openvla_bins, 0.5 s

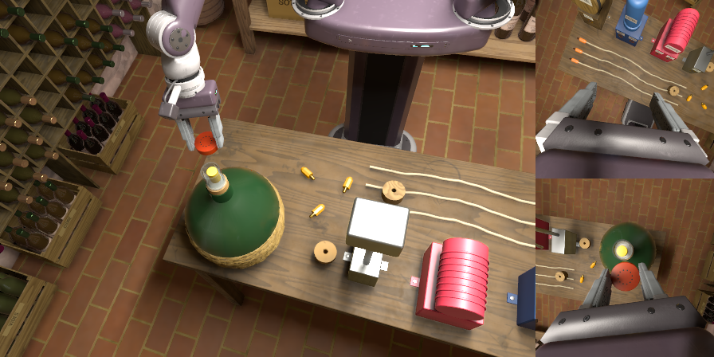R -127 -76 801, 15 72 68, -99 9 12, 49. L 622 -160 708, 10 76 65, -99 0 15, 94. Base. Camera 1037, -13 -46 -88

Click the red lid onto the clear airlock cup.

130 154 118 128 128 128 103 128 128 128 128 128 128 255 128 128 128
